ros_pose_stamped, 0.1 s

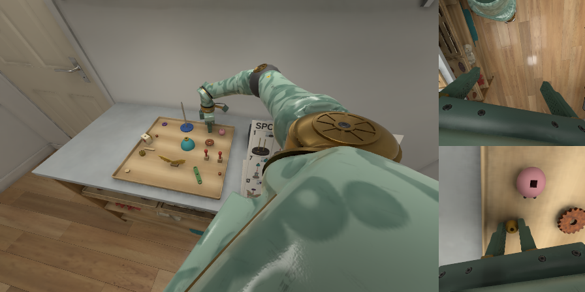R 503 -529 19, -1 0 -100, -70 72 1, 21. L 350 264 326, 0 0 -100, 0 100 0, 110. Base. Head -55 48. Camera 112 -65 550, 38 -55 -74, -82 -57 0
right_pose: {position: {x: 0.5031, y: -0.5288, z: 0.0190}, orientation: {x: 0.377, y: -0.926, z: -0.002, w: 0.003}}
right_gripper: {position: 0.0214}
left_pose: {position: {x: 0.3495, y: 0.2642, z: 0.3257}, orientation: {x: 0.000, y: -1.000, z: 0.000, w: 0.001}}
left_gripper: {position: 0.1100}
base: {forward: 0.0000, left: 0.0000, turn_left: 0.000}
head: {pan: -0.959, tilt: 0.839}

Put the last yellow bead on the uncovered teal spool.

right_pose: {position: {x: 0.5036, y: -0.5289, z: 0.0279}, orientation: {x: 0.375, y: -0.927, z: -0.002, w: 0.003}}
right_gripper: {position: 0.0163}
